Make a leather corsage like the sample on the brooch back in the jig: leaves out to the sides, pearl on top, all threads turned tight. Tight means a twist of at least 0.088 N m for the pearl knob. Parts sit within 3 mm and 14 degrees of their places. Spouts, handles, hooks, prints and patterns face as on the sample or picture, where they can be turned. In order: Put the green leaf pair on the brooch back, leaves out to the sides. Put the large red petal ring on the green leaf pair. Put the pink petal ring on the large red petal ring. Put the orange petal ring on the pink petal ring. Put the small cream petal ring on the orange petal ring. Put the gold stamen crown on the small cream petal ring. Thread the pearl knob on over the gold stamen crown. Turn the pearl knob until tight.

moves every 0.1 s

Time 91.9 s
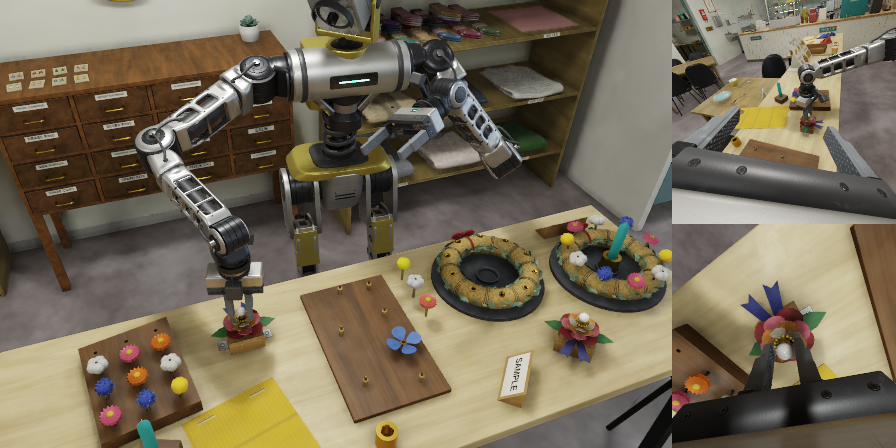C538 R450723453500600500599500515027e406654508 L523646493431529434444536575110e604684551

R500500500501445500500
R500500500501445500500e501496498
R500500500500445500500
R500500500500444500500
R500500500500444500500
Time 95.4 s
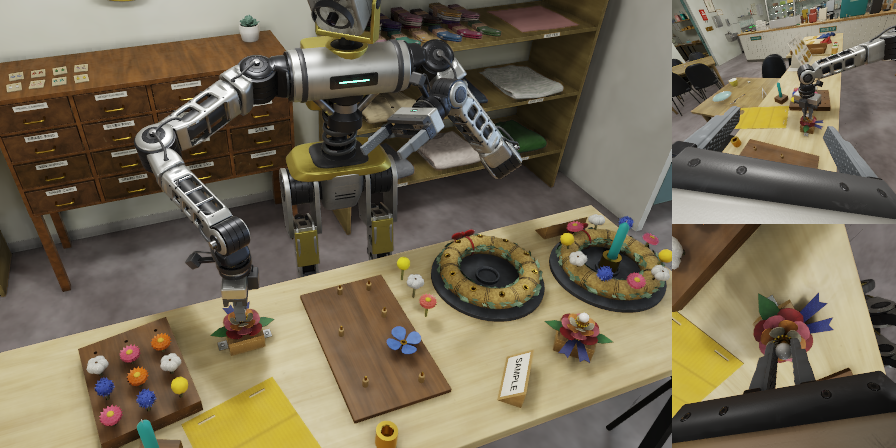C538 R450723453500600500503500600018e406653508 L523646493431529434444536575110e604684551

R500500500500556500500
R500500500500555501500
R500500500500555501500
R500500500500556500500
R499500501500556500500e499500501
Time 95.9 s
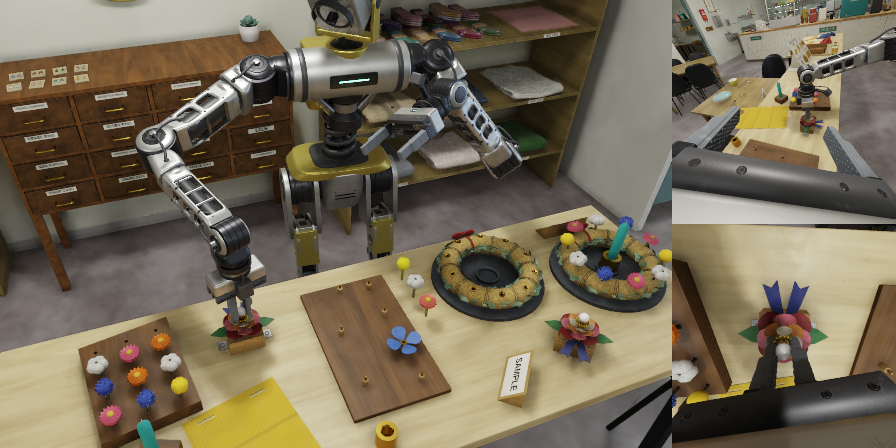C538 R450723453500600500587500550018e406654508 L523646493431529434444536575110e604684551

R499500501500555500500
R500500500500555500500
R500500500500556500500
R500500500500556500500
R500500501500555500500e500501500
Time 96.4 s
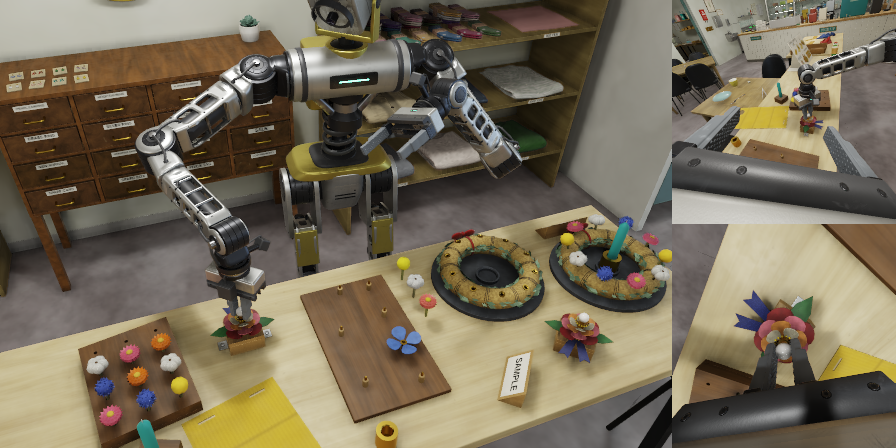C538 R450723453500600500588500452018e406655509 L523646493431529434444536575110e604684551

R500500500500555501500
R500500500500556500500
R500500500500556500500
R500500501500555500500e500500500
R500500501500555500500
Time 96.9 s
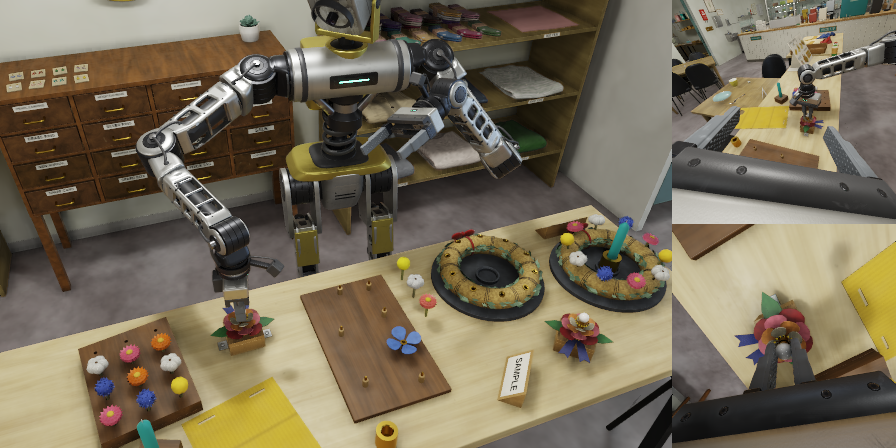C538 R450723453500600500506500400018e406656509 L523646493431529434444536575110e604684551

R500500500500556500500
R500500500500544500500
R500500500500522501500
hold
hold
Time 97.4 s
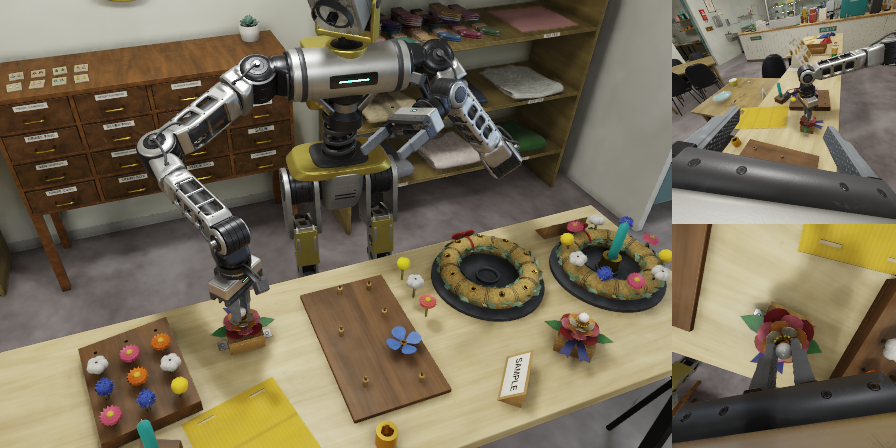C538 R450723453499600500448499415018e406657509 L523646493431529434444536575110e604684551

R500500501500499500510
R500500501500499500508
hold
hold
R500500500501497500500
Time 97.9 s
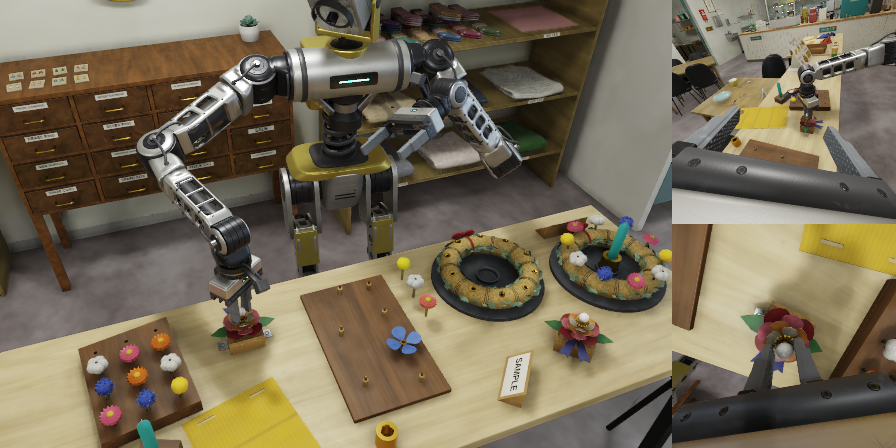C538 R450723453499600500449499414026e406657509 L523646493431529434444536575110e604684551

R500500500501478500500
R500500499500457499500e499495499
R500500499500446499500
R499499500500445500500
R500500500500445500500
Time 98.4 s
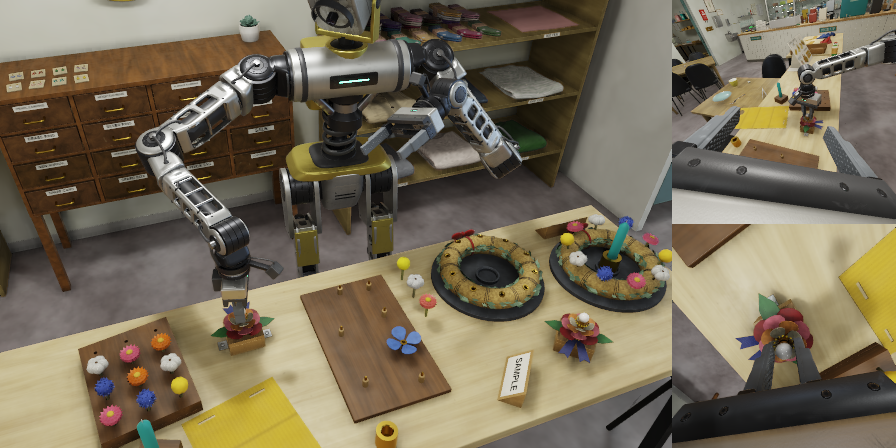C538 R450723453500600500518500402026e406656509 L523646493431529434444536575110e604684551

R500500500500444500500
R500500500500444500500
R500500500500445500500e500495498
R500500500501445500500
R500500500501444500500
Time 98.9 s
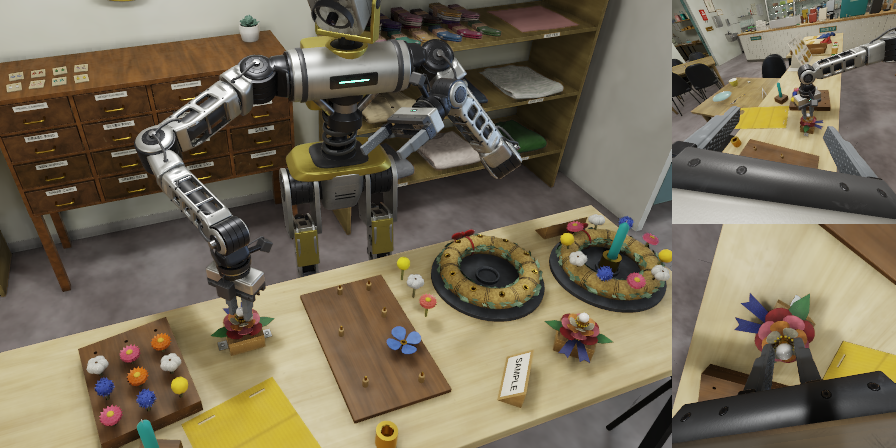C538 R450723453500600500593500464026e406654508 L523646493431529434444537575110e604684551

R500500500500444500500
R500500500500444500500
R500500500500445500500
R500500500500445500500e501497498
R500500500500444500500
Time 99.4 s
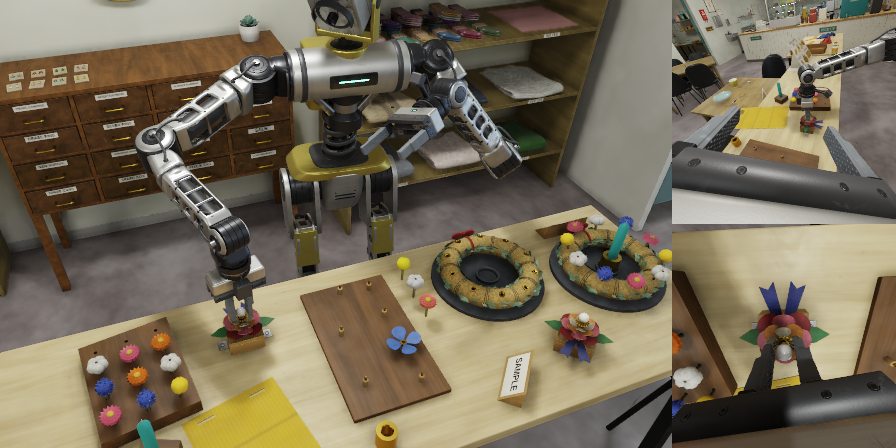C538 R450723453500600500580500561026e406654508 L523646493431529434444536575110e604684551

R500500500501444500500
R500500500501445500500
R501500500500445500500e500496499
R500500500500444500500
R500500500500444500500
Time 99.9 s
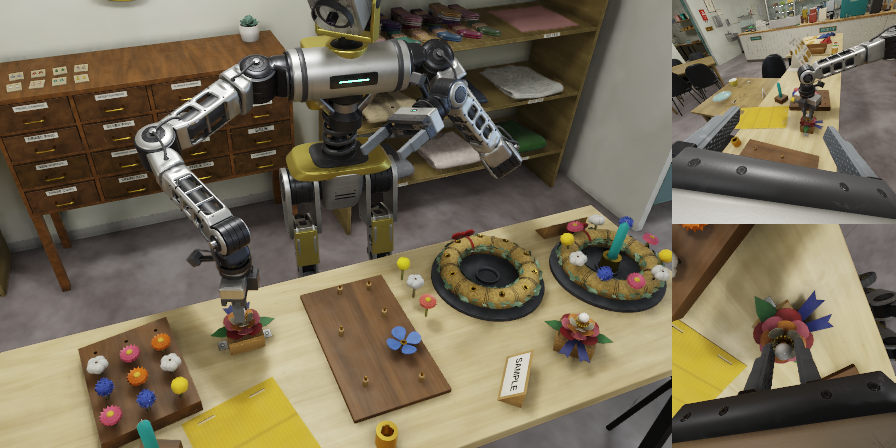C538 R450723453499600500490500599026e406652508 L523646493431529434444537575110e604684551

R500500500500444500500
R500500500500445500500
R500500500501445500500e500496499
R500500500501444500500
R500500500500444500500
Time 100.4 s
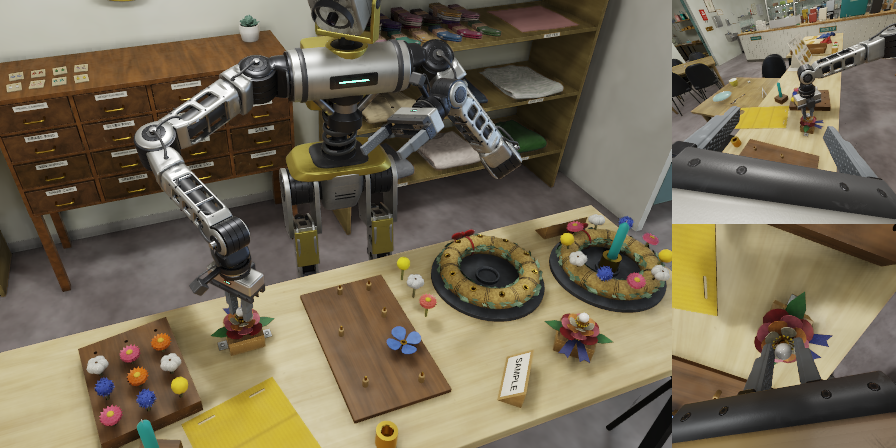C538 R450723453499600500410499543026e406652507 L523646493431529434444536575110e604684551

R500500500500445500500
R500500500500445500500
R500500500500448500500
R500500500500467500500
R500500500500487500500
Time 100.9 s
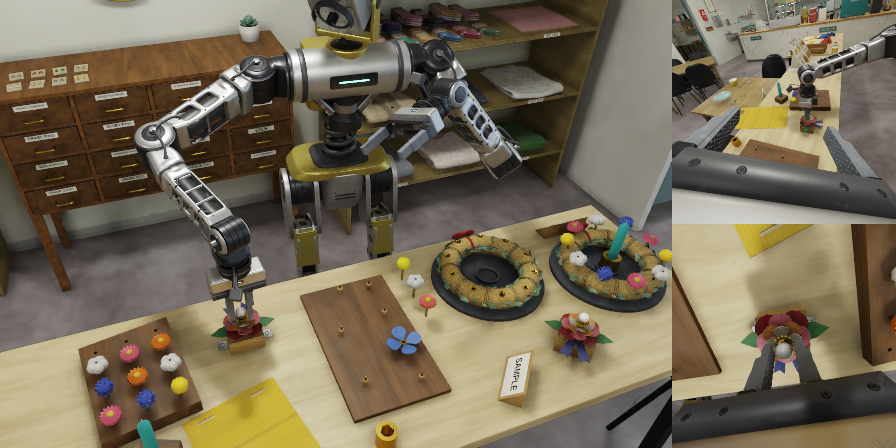C538 R450723453499600500409499457026e406652507 L523646493431529434444537575110e604684551

Re500495499
R500500500500500500489
hold
hold
hold
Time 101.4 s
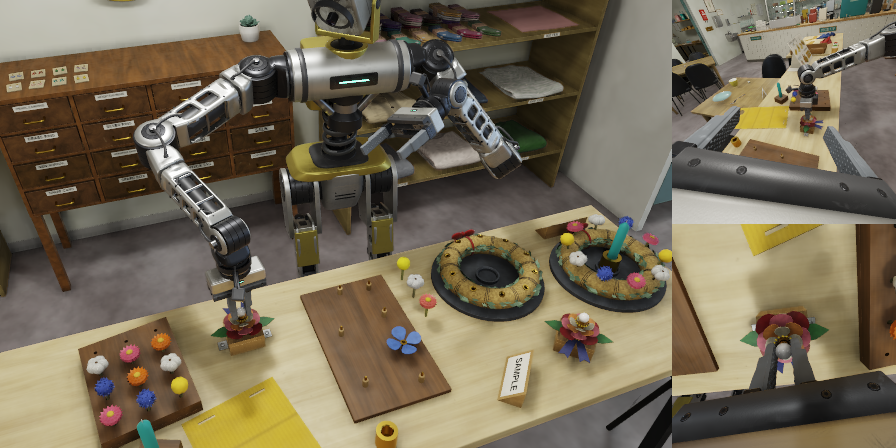C538 R450723453499600500411499455018e406650507 L523646493431529434444536575110e604684551

R500500500500504500496
R500500500500523500500
R500500500500543500500
R500500500500553500500
R500500500500555500500
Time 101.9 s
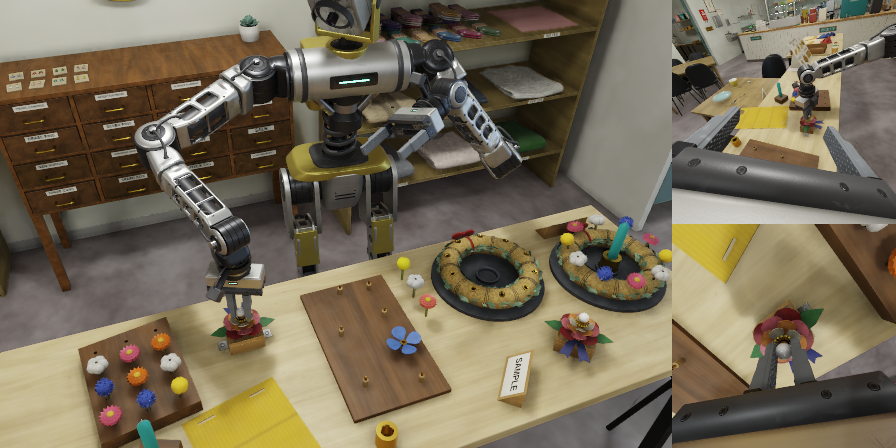C538 R450723453499600500401499516018e406651507 L523646493431529434444536575110e604684551

R500500500500556500500
R500500500500556500500e500500500
R500500500500555500500
R500500500500555500500
R500500500500556500500
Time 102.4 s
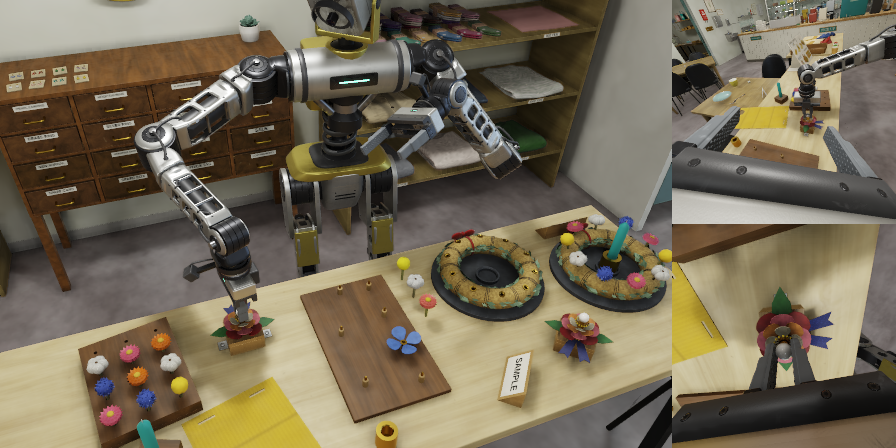C538 R450723453500600500462500592018e406652508 L523646493431529434444536575110e604684551

R500500500500556500500
R500500500500555501500e500499500
R500500500500555501500
R500500501500556500500
R499500501500556500500
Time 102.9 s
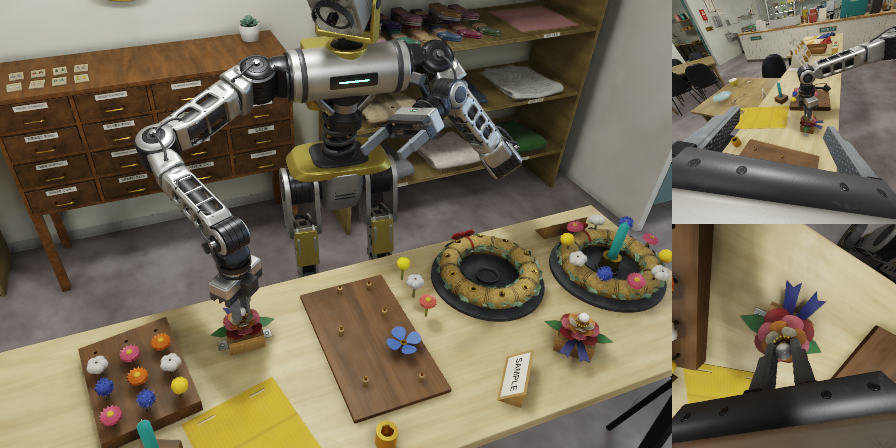C538 R450723453500600500559500581018e406653508 L523646493431529434444536575110e604684551

R499500500500555500500
R500500500500555501500e501501500
R500500500500556501500
R500500500500556500500
R500500501500555500500e499500501
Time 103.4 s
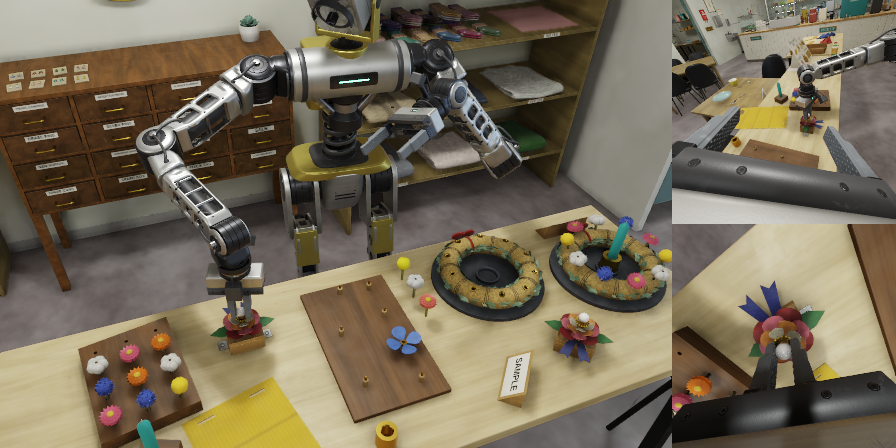C538 R450723453500600500600500492018e406655508 L523646493431529434444536575110e604684551

R500500501500555500500
R500500501500555500500
R500500500500556500500
R500500500500556500500
R500500500500556500500e500500500
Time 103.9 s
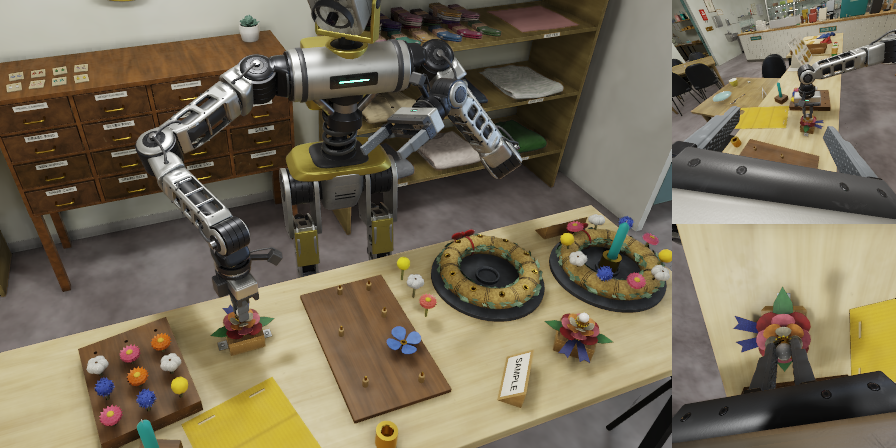C538 R450723453500600500546500411018e406656509 L523646493431529434444536575110e604684551

R500500501500555500500
R500500501500555500500
R500500500500555500500
R500500500500552500500
R500500500500533500500
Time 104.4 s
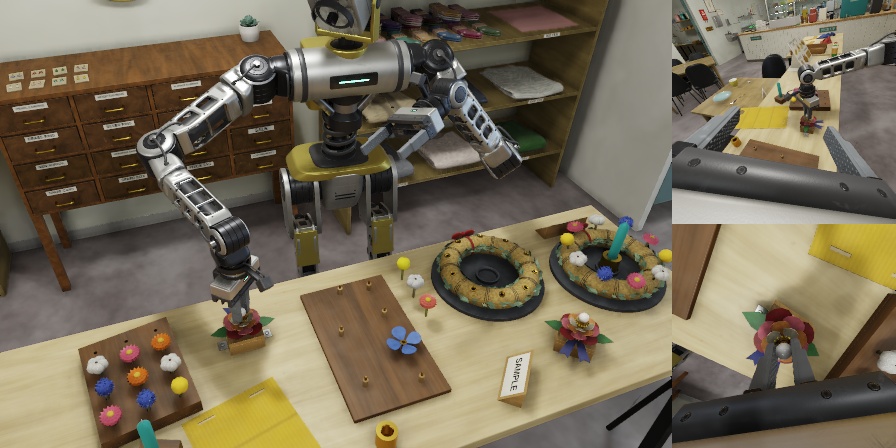C538 R450723453500600500453500411018e406657509 L523646493431529434444536575110e604684551

R500500500500513500500
hold
hold
R500500501500499500510
R500500501500499500508
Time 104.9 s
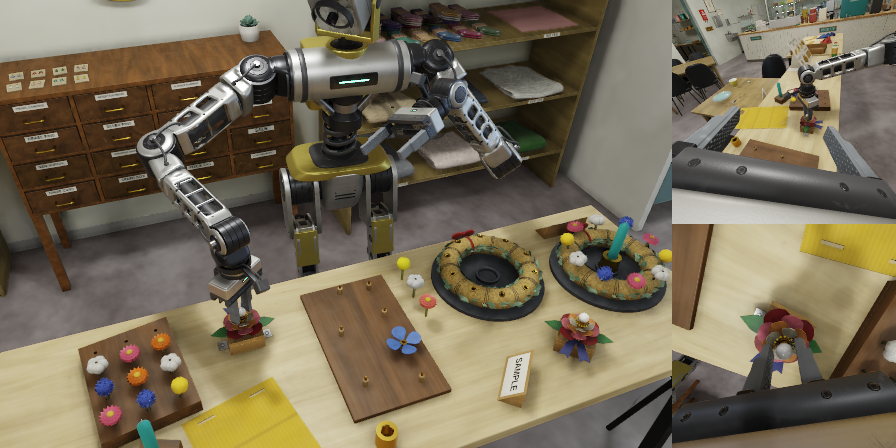C538 R450723453500600500450500414027e406657509 L523646493431529434444536575110e604684551

hold
hold
R500500499500497500500
R500500499500478500500e500497499
R500500500501457500500
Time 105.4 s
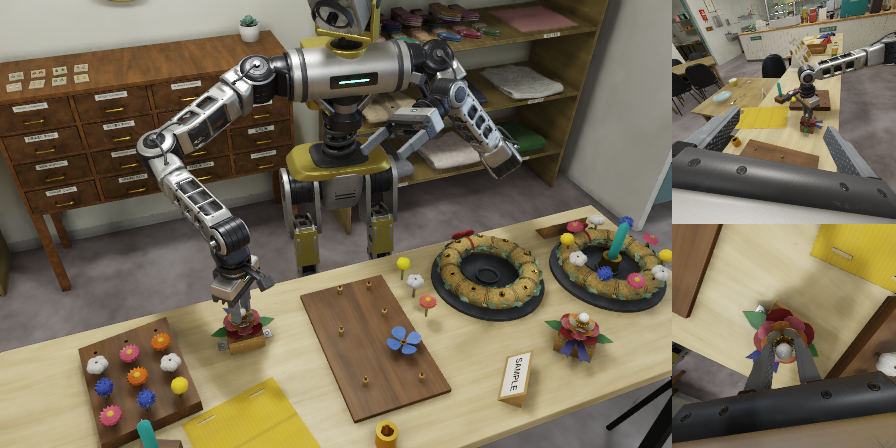C538 R450723453500600500470500405026e406657509 L523646493431529434444536575110e604684551

R499500500501447500500
R500500500500446500500
R500500500500445500500e499494499
R500500500500445500500
R500499500500445500500
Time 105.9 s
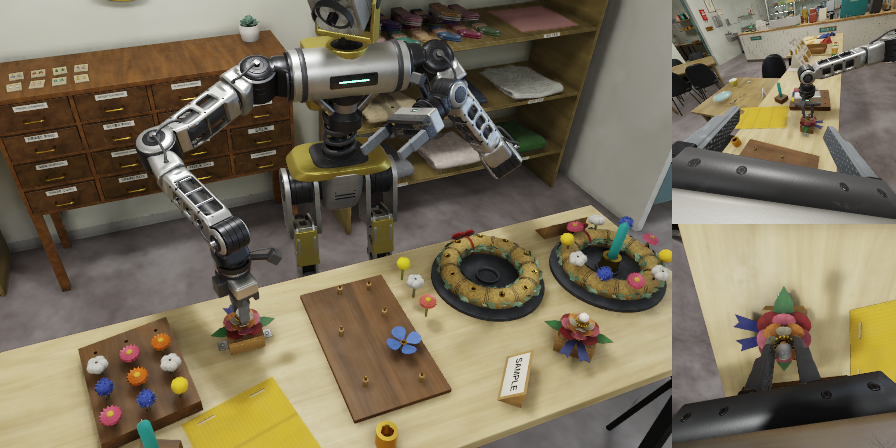C538 R450723453500600500564500423026e406655508 L523646493431529434444536575110e604684551

R500500500501445500500
R500500500501445500500
R500500500500445500500
R500500500500445500500e499496500
R500500500500445500500
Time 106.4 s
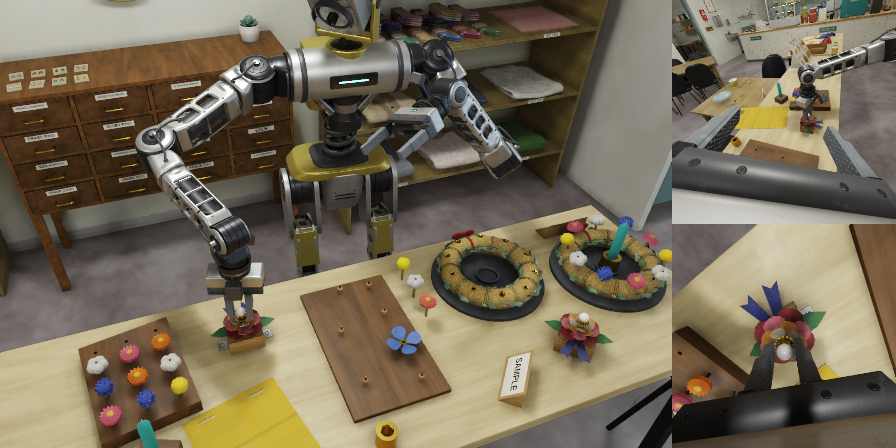C538 R450723453499600500599501513026e406654508 L523646493431529434444537575110e604684551

R500500500501445500500
R500500500501445500500
R500500500500445500500
R500500500500445500500e500496499
R500500500500445500500
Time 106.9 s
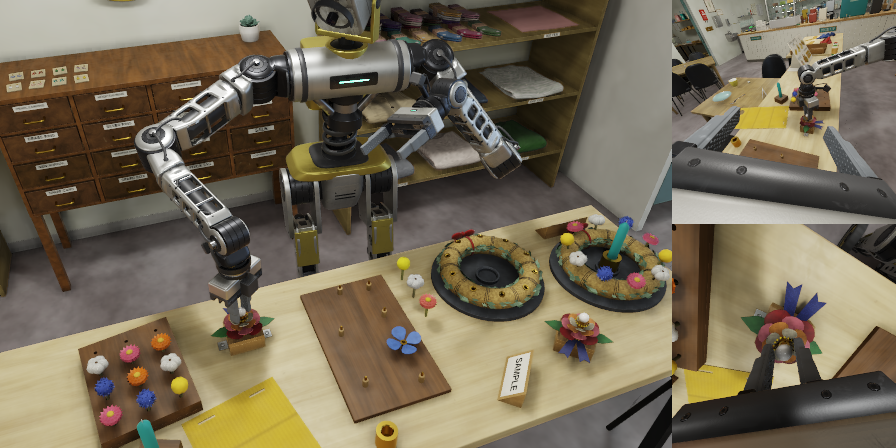C538 R450723453499600500542500591026e406653508 L523646493431529434444536575110e604684551

R501500500500446500500
R500500500501446500500
R500500500501445500500
R500500500500445500500e500497499
R500500500500445500500
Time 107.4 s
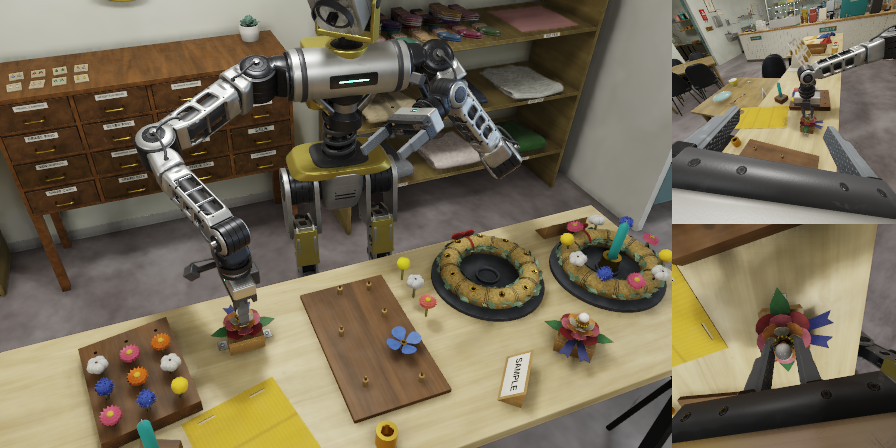C538 R450723453499600500446500584026e406653508 L523646493431529434444536575110e604684551

R500500500500445500500
R500500500500445500500
R500500500500445500500e500496499
R500500500501449500500
R500500500501467500500
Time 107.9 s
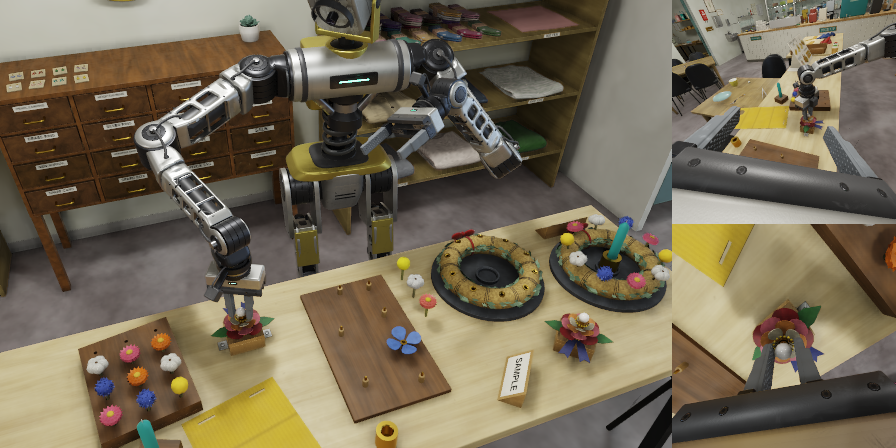C538 R450723453499600500400499505026e406651507 L523646493431529434444537575110e604684551

R500500500
hold
R500500500500500499496
hold
R500500500500500500496
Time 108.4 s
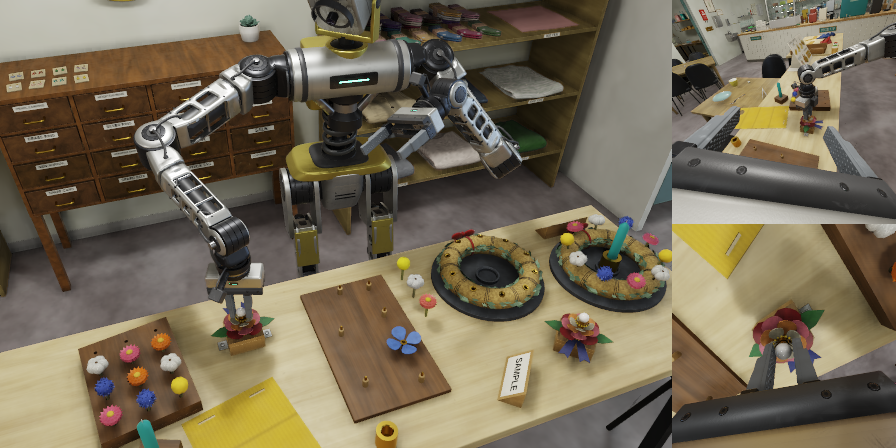C538 R450723453500600500400500500020e406651507 L523646493431529434444536575110e604684551

R500500500500500500496
R500500500500500500496
hold
R500500500500504500496
R500500500500523500500
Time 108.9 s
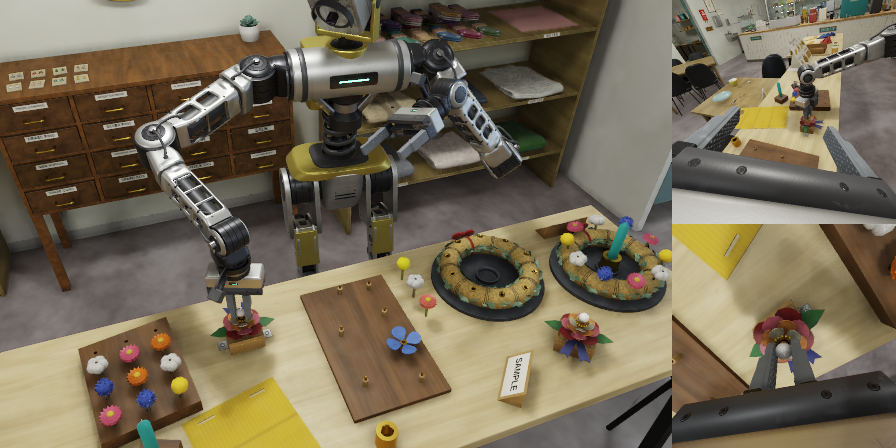C538 R450723453500600500400500506018e406651507 L523646493431529434444536575110e604684551

R500500500499543501500
R500500500499553501500
R500500500500554500500e500500500
R500500500500555500500
R500500500500555500500
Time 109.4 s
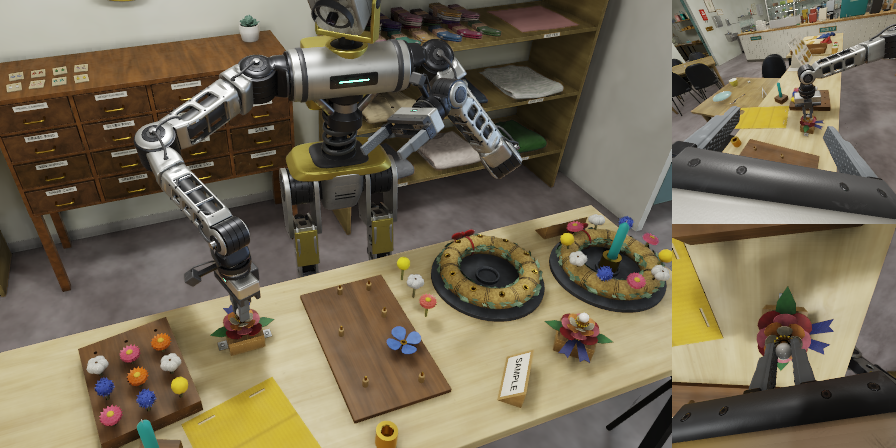C538 R450723453500600500448500585018e406652508 L523646493431529434444536575110e604684551

R500500500500555500500
R499500500500555500500
R499500500500555501500e500499500
R499500500500555501500
R500500500500555500500
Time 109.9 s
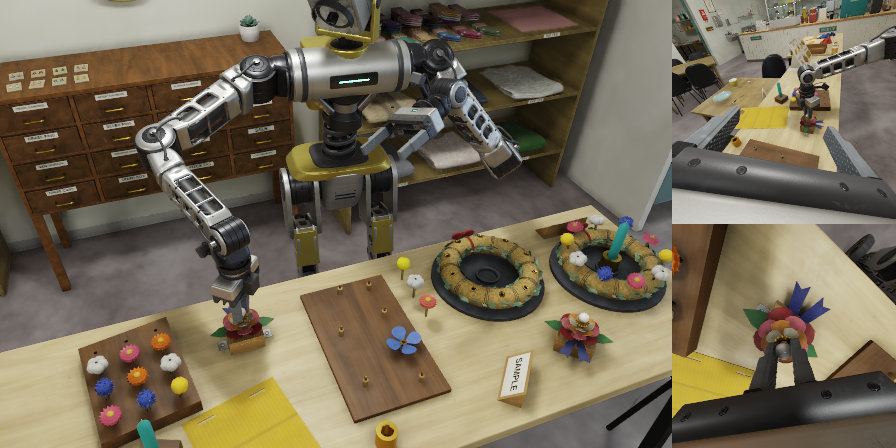C538 R450723453500600500544500590018e406653508 L523646493431529434444536575110e604684551

R500500500500555500500
R500500500500555500500
R500500501500555500500e500501500
R500500501500555500500
R500500501500555500500
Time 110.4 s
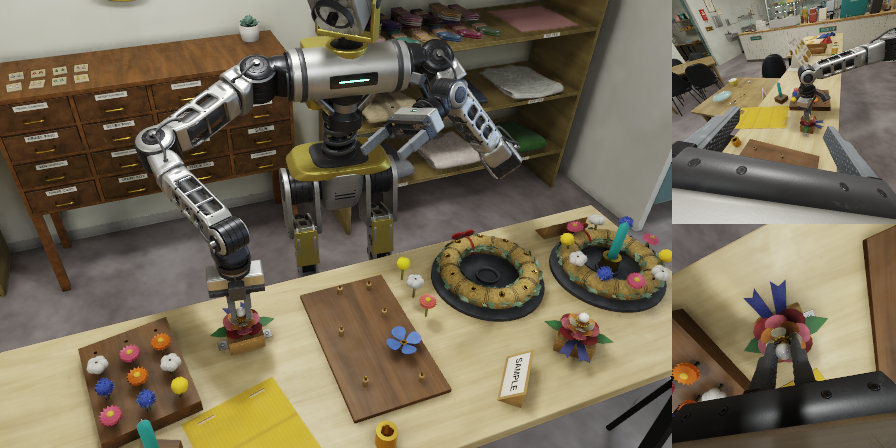C538 R450723453500600500599500510018e406654508 L523646493431529434444536575110e604684551

R500500500500555500500e501500499
R500500500500555500500
R500500501500555500500
R500500501500555500500
R500500501500555500500
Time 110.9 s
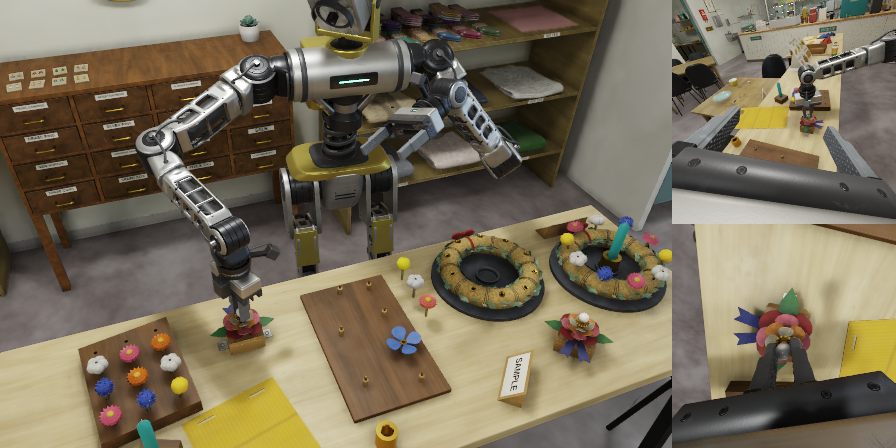C538 R450723453500600499562500421018e406655509 L523646493431529434444536575110e604684551

R500500500501555500500e501500499
R500500500501555500500
R500500501500555500500
R500500501499555500500
R500500500500551500500
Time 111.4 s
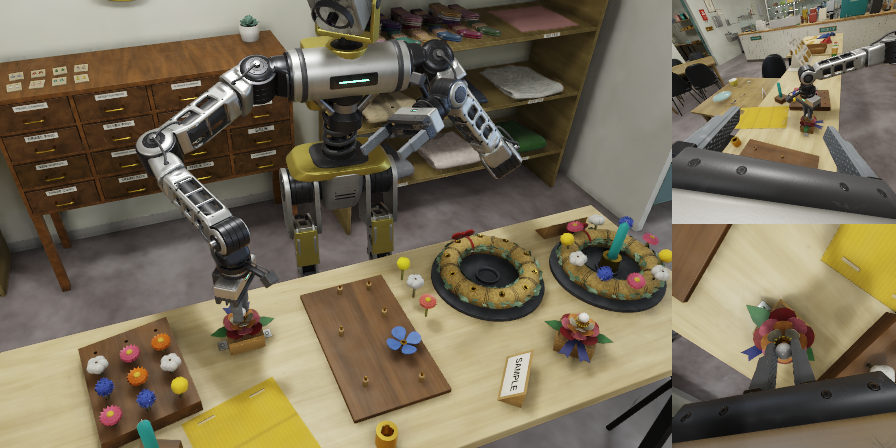C538 R450723453500600499467499406018e406657509 L523646493431529434444536575110e604684551

R500500500501532500500
R500500500500512500500
hold
hold
R500500500500500500510
